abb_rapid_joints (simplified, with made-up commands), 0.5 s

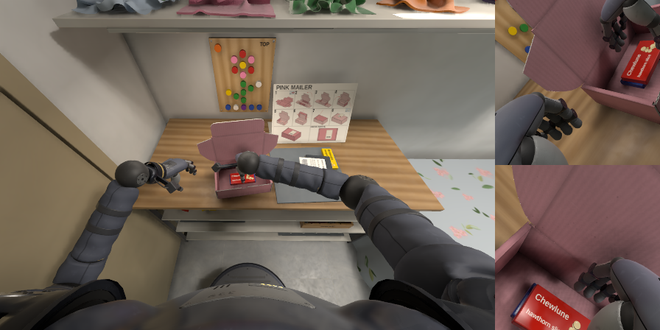R joints 53 16 -79 93 21 -76 68, 537 27 858, 0 0 -100, 99 16 0, 70, tips 15 4 124, 21 89 125, 4 89 125, -12 90 122, -28 92 108. L joints 2 34 -6 123 39 -75 1, 465 234 908, 6 -3 -100, -91 42 -7, 62, tips 15 -8 124, 21 -86 125, 4 -85 125, -13 -86 122, -27 -88 110. Torso joints 746. Base. Head 0 53. Camera 125 0 1450, 61 0 -80, 0 -100 0
T_ROB_R: MoveAbsJ [53.3,15.9,-79.1,93.2,20.8,-76.1,68.2], v10, fine, tool0;
T_ROB_R: g_MoveTo 69.8;
T_ROB_R: Set_thumb [14.6,4.1,124.2];
T_ROB_R: Set_index [21.0,88.9,125.3];
T_ROB_R: Set_middle [3.8,88.9,124.9];
T_ROB_R: Set_ring [-12.4,89.5,121.8];
T_ROB_R: Set_little [-27.7,92.0,108.3];
T_ROB_L: MoveAbsJ [2.4,34.3,-6.4,123.4,38.6,-74.9,0.7], v10, fine, tool0;
T_ROB_L: g_MoveTo 62.4;
T_ROB_L: Set_thumb [14.7,-8.0,124.4];
T_ROB_L: Set_index [21.1,-85.6,125.4];
T_ROB_L: Set_middle [3.9,-85.3,125.1];
T_ROB_L: Set_ring [-12.5,-85.6,121.6];
T_ROB_L: Set_little [-27.5,-87.7,109.6];
Set_torso [746.2];
Set_base [0.0,0.0,0.0];
Set_head [0.0,52.7];

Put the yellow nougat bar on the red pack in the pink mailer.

T_ROB_R: MoveAbsJ [52.5,23.8,-74.2,106.1,18.4,-92.1,82.4], v200, fine, tool0;
T_ROB_R: g_MoveTo 70.0;
T_ROB_R: Set_thumb [14.7,4.5,124.2];
T_ROB_R: Set_index [21.0,89.0,125.3];
T_ROB_R: Set_middle [3.9,89.1,124.9];
T_ROB_R: Set_ring [-12.4,89.7,121.8];
T_ROB_R: Set_little [-27.6,91.9,108.5];
T_ROB_L: MoveAbsJ [2.4,34.4,-6.3,123.4,38.7,-75.0,0.7], v10, fine, tool0;
T_ROB_L: g_MoveTo 62.7;
T_ROB_L: Set_thumb [14.8,-8.1,124.4];
T_ROB_L: Set_index [21.2,-85.4,125.4];
T_ROB_L: Set_middle [3.8,-85.1,125.1];
T_ROB_L: Set_ring [-12.5,-85.8,121.6];
T_ROB_L: Set_little [-27.6,-87.6,109.7];
Set_torso [745.4];
Set_base [-0.2,0.0,0.0];
